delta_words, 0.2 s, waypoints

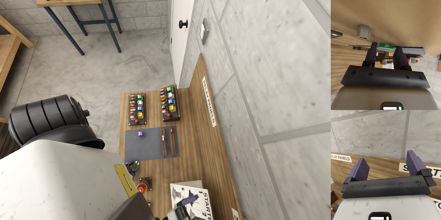R 117 513 -166, 83 -38 42, 38 -17 -91, 94. L -194 887 -27, 44 71 55, -78 0 63, 42. Base. Head 56 69. Camera 906, 0 93 36, 100 0 0

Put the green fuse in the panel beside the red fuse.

L right 0 close 20 B500500500 E499500
